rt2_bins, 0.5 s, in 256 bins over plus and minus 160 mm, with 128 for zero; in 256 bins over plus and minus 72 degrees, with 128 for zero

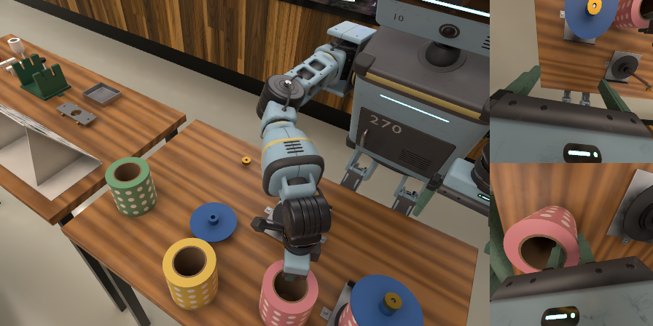R 613 -39 109, 0 0 -100, -87 -50 0, 25. L 467 174 317, 0 0 -100, 0 -100 0, 110. Base. Camera 948 73 793, -56 -42 -72, -62 78 3

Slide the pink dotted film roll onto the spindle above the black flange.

0 120 124 162 128 128 128 215 128 128 128 128 128 128 0 128 128 128
